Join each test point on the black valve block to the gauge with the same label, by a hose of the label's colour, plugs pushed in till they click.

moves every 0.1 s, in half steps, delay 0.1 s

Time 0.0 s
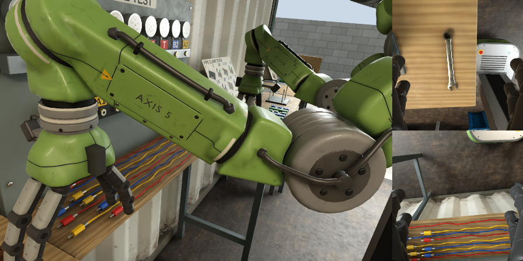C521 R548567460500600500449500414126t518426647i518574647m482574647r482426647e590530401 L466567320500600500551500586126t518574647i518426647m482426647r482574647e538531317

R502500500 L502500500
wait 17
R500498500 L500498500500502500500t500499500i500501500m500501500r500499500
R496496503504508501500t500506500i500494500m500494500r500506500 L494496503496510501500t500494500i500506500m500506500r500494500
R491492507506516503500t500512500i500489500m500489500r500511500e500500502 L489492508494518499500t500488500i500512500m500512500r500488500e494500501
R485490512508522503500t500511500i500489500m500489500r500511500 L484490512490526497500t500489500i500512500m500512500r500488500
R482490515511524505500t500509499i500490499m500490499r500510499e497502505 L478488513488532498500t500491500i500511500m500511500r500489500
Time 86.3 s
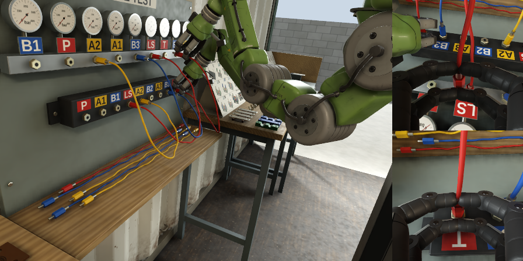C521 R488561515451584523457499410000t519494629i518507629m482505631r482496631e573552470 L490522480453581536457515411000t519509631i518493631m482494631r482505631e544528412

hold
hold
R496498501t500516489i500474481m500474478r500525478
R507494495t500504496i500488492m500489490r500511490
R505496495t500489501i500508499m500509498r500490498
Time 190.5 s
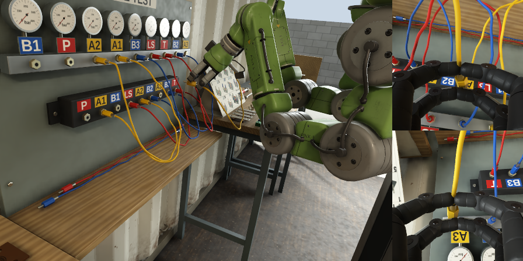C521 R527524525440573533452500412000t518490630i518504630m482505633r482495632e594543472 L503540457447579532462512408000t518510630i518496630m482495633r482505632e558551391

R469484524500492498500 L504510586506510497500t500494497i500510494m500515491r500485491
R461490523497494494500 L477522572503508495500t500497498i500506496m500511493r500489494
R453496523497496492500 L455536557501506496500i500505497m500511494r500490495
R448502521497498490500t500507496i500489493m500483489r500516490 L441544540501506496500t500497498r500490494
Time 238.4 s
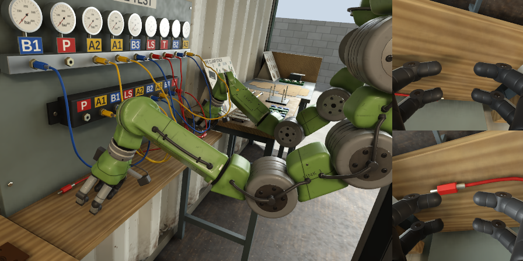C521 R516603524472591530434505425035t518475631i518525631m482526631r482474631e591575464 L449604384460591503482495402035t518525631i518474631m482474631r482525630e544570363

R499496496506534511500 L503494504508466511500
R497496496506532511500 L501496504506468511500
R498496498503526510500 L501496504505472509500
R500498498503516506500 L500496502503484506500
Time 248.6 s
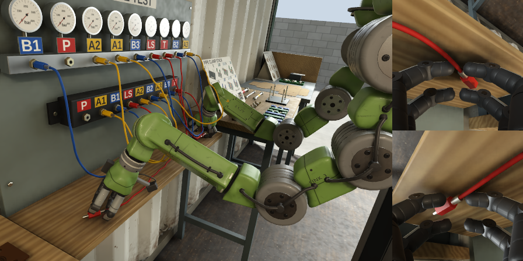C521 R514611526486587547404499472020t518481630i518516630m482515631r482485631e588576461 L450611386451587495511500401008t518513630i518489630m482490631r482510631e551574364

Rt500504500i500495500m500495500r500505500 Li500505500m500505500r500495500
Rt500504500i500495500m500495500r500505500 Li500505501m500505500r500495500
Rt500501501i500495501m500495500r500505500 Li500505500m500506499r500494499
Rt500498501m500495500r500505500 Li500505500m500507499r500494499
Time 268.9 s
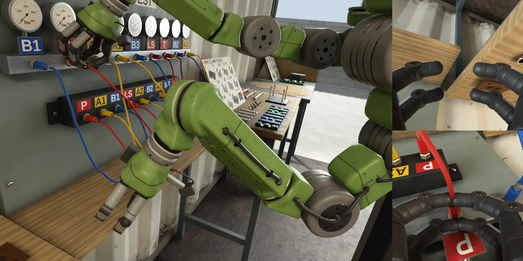C521 R431526406444583501458472413000t519489630i518500629m482506633r482495633e536501424 L470583350450587505490500401032t518524631i518476631m482476631r482524631e566570354

R478508529
hold
R480508529
hold
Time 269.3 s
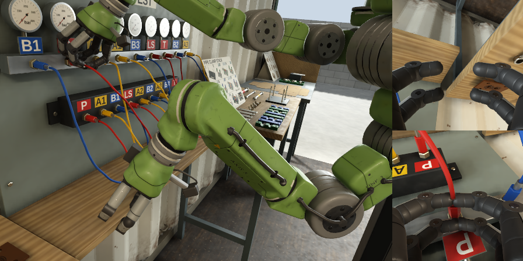C521 R431526406443582500459472413000t519490629i518501628m482506633r482495632e536498424 L472582350450586505490500401032t518524631i518476631m482476631r482524631e566570354

hold
R481506527
R481504527
hold
R480506531
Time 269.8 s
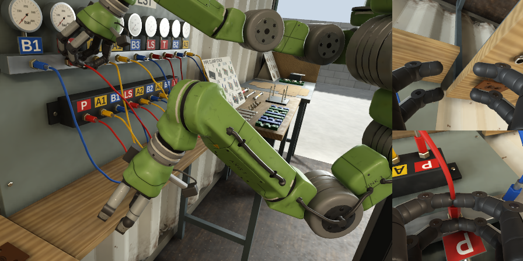C521 R431526406443582500459472413000t519490629i518501628m482506633r482495632e536498424 L471582350450586505490500401032t518524631i518476631m482476631r482524631e566570354

hold
hold
R483508526
hold
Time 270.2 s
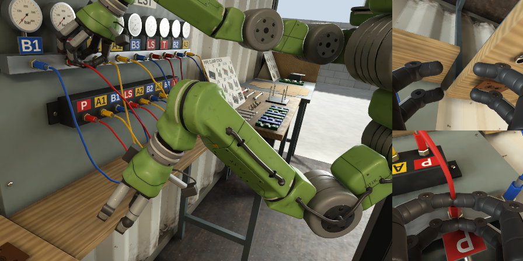C521 R430525407443582500459471413000t519490629i518501628m482506633r482495632e536497425 L471582350450586505490500401032t518524631i518476631m482476631r482524631e566570354

hold
R485508524
R498504516t500501500i500499500m500492495r500507496
R511500507t500494501i500509501m500503497r500496498
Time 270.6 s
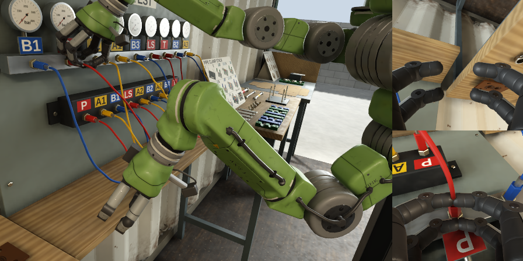C521 R430525407443582500459471413000t519490629i518501628m482506633r482495632e536497425 L471582350450586505490500401032t518524631i518476631m482476631r482524631e566570354

R515500504t500488502i500519502m500514498r500484499
R518496500t500487501i500520501m500517498r500482499
R521482493i500520502m500515500r500485500
R526472486502500502500i500515501m500508500
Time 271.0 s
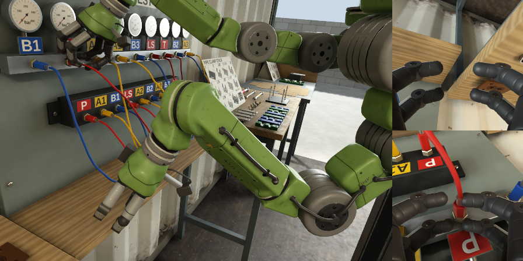C521 R431526409443582501458472414018t519480631i518514629m482516631r482484631e536505424 L469583352451587505490499401032t518524631i518476631m482476631r482524631e566570354

R534474485505502503500i500505501
R544484484505502507500i500499500
R565484477506504511500
R587484472506506515500
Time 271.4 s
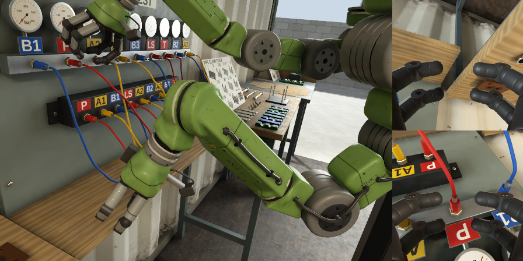C521 R437521405440580503459472413034t519476631i518526631m482524631r482476631e539511421 L470583350450587505490500401032t518524631i518476631m482476631r482524631e566570354

R602484478508508517500
R608488489510508515500i500499500
R603498516509508509500
R595510546508508503500
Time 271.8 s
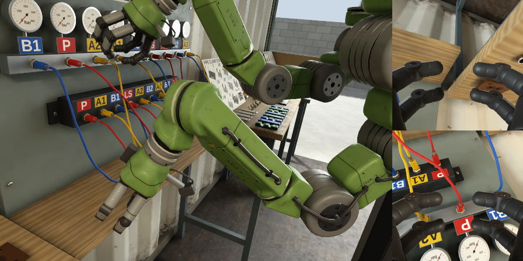C521 R457518400431572509459472413032t519476631i518525630m482524631r482476631e548529414 L470583351450587505490500401032t518524631i518476631m482476631r482524631e566570354

R584518569508510499500
R577520578508510497500
R574522581507508495500
R574524581505508495500
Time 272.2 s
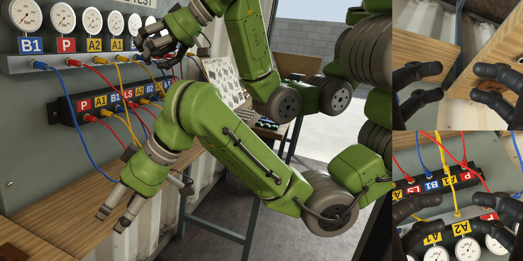C521 R474521413431570517454476414032t519476631i518524630m482524631r482476631e557541418 L470583351450587505490500401032t518524631i518476631m482476631r482524631e566570354

R570524585505510493500
R566524588505510493500
R564524588505508493500
R563526590505508493500
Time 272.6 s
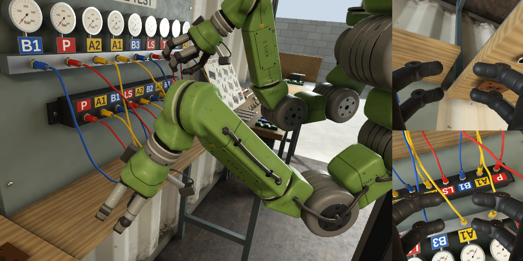C521 R489526430434571523449480416032t519476631i518524630m482524631r482476631e567548427 L470583351450587505490500401032t518524631i518476631m482476631r482524631e566570354

R563526590505508493500
R563526590505508493500
R563526590505508493500
R563526590505508493500
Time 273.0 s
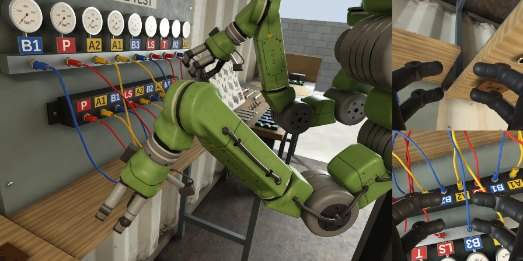C521 R501531448438573528445484418032t519476631i518524630m482524631r482476631e577553437 L470583351450587505490500401032t518524631i518476631m482476631r482524631e566570354

R562526588505508493500
R562528588505508493500
R562530588505510493500
R562530588503510494500
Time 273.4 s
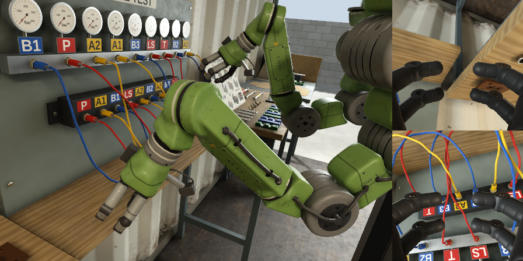C521 R514537467442574533440489420032t519476631i518524630m482524631r482476631e587558445 L470583351450587505490500401032t518524631i518476631m482476631r482524631e566570354

R560532587503508492500
R560534585503508492500
R560538583503508494500
R558542583503508494500
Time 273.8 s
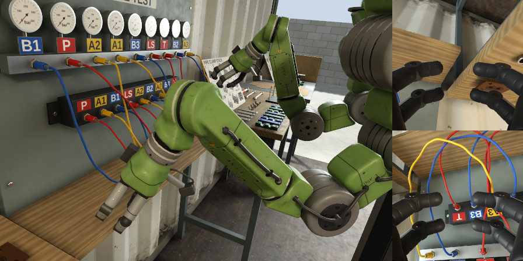C521 R527544486448576538435494424032t519476631i518524630m482524631r482476631e596563451 L470583351450587505490500401032t518524631i518476631m482476631r482524631e566570354

R555546581501508492500
R555550577501510492500
R550560574499510492500
R545568566497508492500
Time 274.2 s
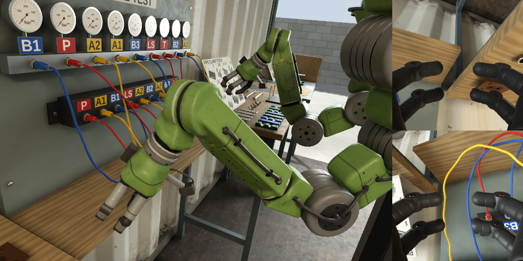C521 R538554503454578541431498428032t519476631i518524630m482524631r482476631e601570455 L470583351450587505490500401032t518524631i518476631m482476631r482524631e566570354

R540580557495508491500
R535588548493508491500
R530592542493508491500
R528590541493508491500
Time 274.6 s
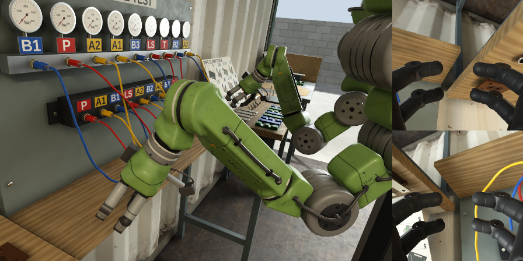C521 R547570516461583540427499431032t519476631i518524630m482524631r482476631e606578456 L470583351450587505490499401032t518524631i518476631m482476631r482524631e566570354

R525578535493508491500
R520562528493506493500
R512534515
hold
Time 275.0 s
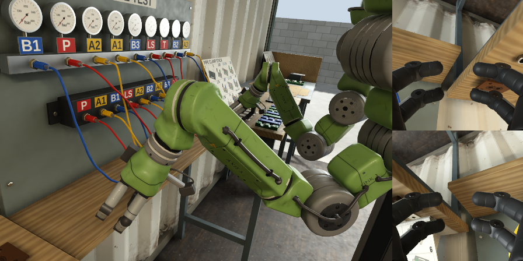C521 R552587523468587537424500435032t519476631i518524630m482524631r482476631e610582454 L470583351450587505490499401032t518524631i518476631m482476631r482524631e566570354

R502500498
hold
hold
hold
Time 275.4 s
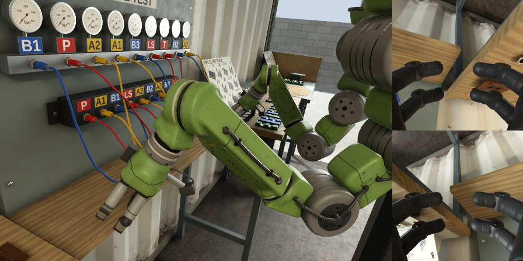C521 R552589524468587537424500435032t519476631i518524630m482524631r482476631e610582454 L470583351450587505490499401032t518524631i518476631m482476631r482524631e566570354

hold
hold
hold
hold
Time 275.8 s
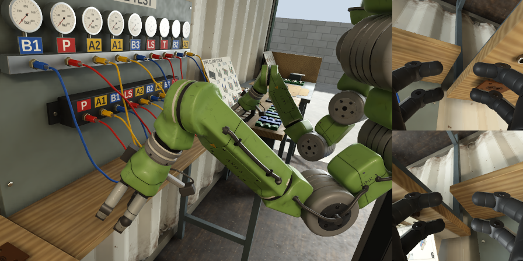C521 R552589524468587537424500435032t519476631i518524630m482524631r482476631e610582454 L470583351450587505490499401032t518524631i518476631m482476631r482524631e566570354

hold
hold
hold
hold
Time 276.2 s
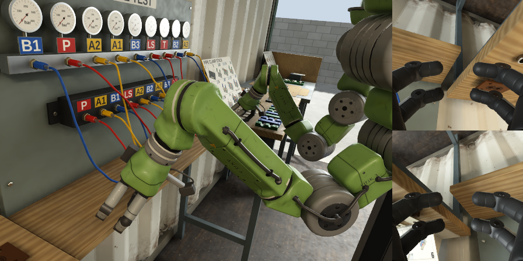C521 R552589524468587537424500435032t519476631i518524630m482524631r482476631e610582454 L470583351450587505490499401032t518524631i518476631m482476631r482524631e566570354

done
